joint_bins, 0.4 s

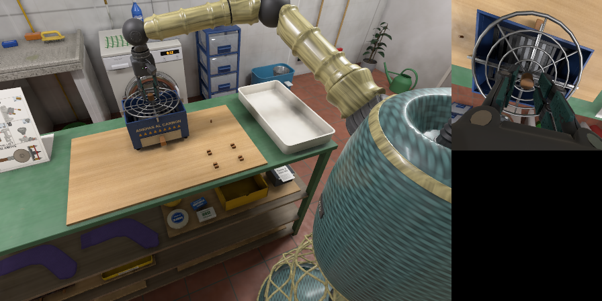R joints 121 47 55 81 -68 -82 -99, 852 -400 224, 0 0 -100, 82 58 0, 38. Torso joints 638. Base. Camera 360 395 748, 16 -70 -69, -98 -22 1

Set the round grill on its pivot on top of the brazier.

145 134 132 139 132 113 135 236 129 128 128 128
